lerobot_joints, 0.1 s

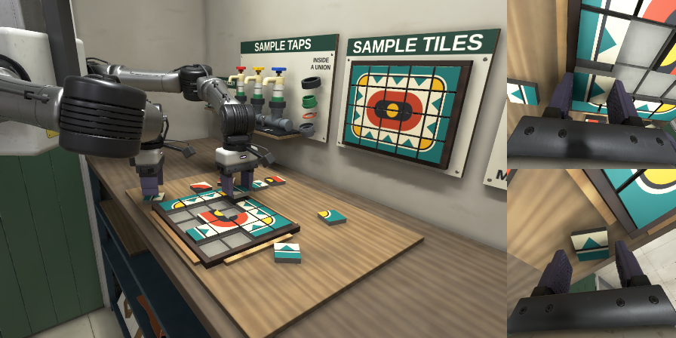R joints 88 33 -103 135 78 -82 98, 325 -95 55, 0 0 -100, 9 -100 0, 60. L joints 91 -4 -104 68 96 -78 16, 543 -113 60, 1 0 -100, -82 -57 -1, 47. Torso joints 244. Base. Camera 556 -833 352, 4 95 -32, 100 -3 2
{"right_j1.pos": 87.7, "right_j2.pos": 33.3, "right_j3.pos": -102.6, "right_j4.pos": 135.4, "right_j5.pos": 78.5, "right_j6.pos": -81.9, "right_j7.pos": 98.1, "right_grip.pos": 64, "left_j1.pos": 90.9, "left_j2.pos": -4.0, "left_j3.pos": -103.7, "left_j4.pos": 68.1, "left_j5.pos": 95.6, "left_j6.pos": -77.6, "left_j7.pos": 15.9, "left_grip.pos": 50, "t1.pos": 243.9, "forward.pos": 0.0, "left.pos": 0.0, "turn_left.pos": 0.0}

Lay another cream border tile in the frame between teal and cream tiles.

{"right_j1.pos": 87.4, "right_j2.pos": 33.2, "right_j3.pos": -102.7, "right_j4.pos": 135.5, "right_j5.pos": 78.3, "right_j6.pos": -81.9, "right_j7.pos": 98.8, "right_grip.pos": 64, "left_j1.pos": 90.6, "left_j2.pos": -4.0, "left_j3.pos": -103.7, "left_j4.pos": 68.2, "left_j5.pos": 95.5, "left_j6.pos": -77.5, "left_j7.pos": 16.1, "left_grip.pos": 40, "t1.pos": 244.0, "forward.pos": 0.1, "left.pos": 0.0, "turn_left.pos": 0.0}
